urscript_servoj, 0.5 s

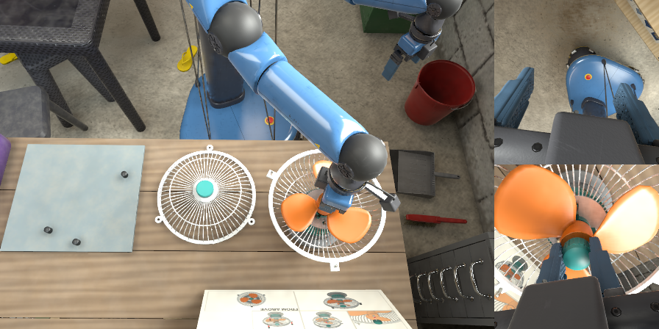R joints -18 53 44 0 -96 150, 680 -21 176, 0 0 -100, -74 67 0, 30. L joints 25 0 115 0 -114 -12, 388 360 102, 0 0 -100, 23 -97 0, 94. Torso joints 778. Base. Camera 826 -278 918, -35 15 -92, 36 93 2
servoj([-0.3133, 0.9188, 0.7630, -0.0011, -1.6832, 2.6214]) # right
rq_move(174) # right
servoj([0.4380, -0.0064, 1.9999, -0.0002, -1.9926, -0.2009]) # left
rq_move(0) # left
set_torso([0.778])
set_base([0.000, 0.000, 0.0000])

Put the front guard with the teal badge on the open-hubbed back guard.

servoj([-0.3139, 0.9182, 0.7733, -0.0014, -1.6924, 2.6302]) # right
rq_move(125) # right
set_base([0.000, 0.000, -0.0004])
